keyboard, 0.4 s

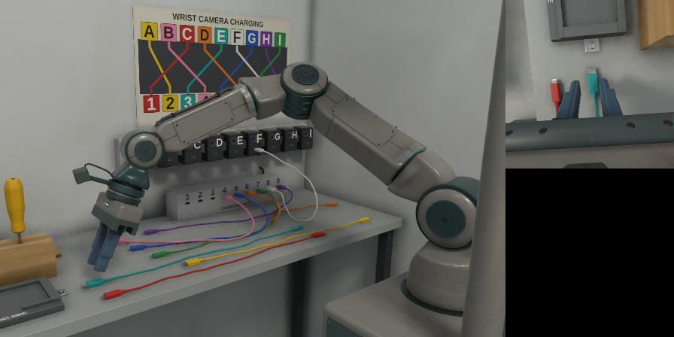R -281 353 791, -34 91 -24, -61 -2 79, 25. Camera 401, 0 21 98, 100 -2 0

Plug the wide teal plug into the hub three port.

> a3 f18 w4 q1 x4
